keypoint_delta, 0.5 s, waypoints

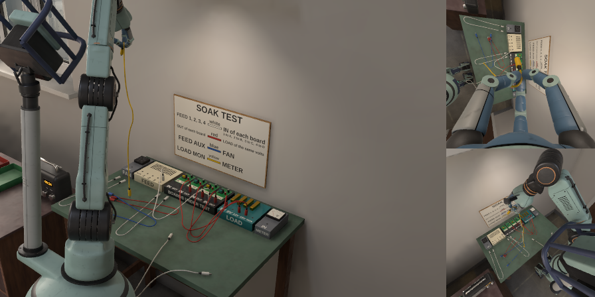R -329 413 1610, 5 86 50, 90 -26 36, 2, tips 0 -8 146, 10 5 148, -7 4 146. Base. Camera 1131, 1 45 89, 100 -3 0

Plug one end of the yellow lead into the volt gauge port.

R523504482510500499503503494t500501499i496498499m502499499 B500500500
